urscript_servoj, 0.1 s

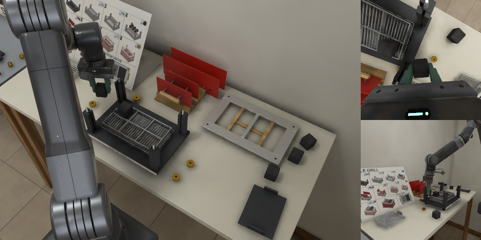R joints -46 43 85 0 52 17, 460 325 116, 0 0 -100, -49 87 0, 37. Torso joints 533. Base. Camera -95 -343 984, 53 33 -78, 55 -84 2
servoj([-0.8084, 0.7483, 1.4870, -0.0007, 0.9005, 0.2987])
rq_move(168)
set_torso([0.533])
set_base([0.000, 0.000, 0.0000])

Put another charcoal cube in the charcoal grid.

servoj([-0.7815, 0.6416, 1.6242, 0.0009, 0.8752, 0.4893])
rq_move(191)
set_base([0.000, 0.000, -0.0001])
